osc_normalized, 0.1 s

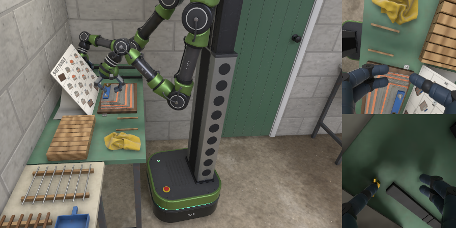R 602 -491 829, -6 -6 -100, -73 -68 8, 76, tips 0 -48 146, 12 45 146, -12 45 146. L 444 76 979, 1 0 -100, 100 3 1, 33, tips 0 25 129, 12 -24 131, -12 -24 130. Base. Camera 437 1182 1583, -22 -80 -56, -97 24 5

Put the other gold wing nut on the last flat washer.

[0.012, -0.042, 0.001, 0.000, 0.000, 0.000, -0.19, 0.000, 0.000, 0.000, 0.000, 0.000, 0.000, 0.000, 0.000, 0.000, 0.000, 0.000, 0.000, 0.000, 0.000, 0.000, 0.49, 0.000, 0.000, 0.000, 0.000, 0.000, 0.000, 0.000, 0.000, 0.000, 0.000, 0.000, 0.000]
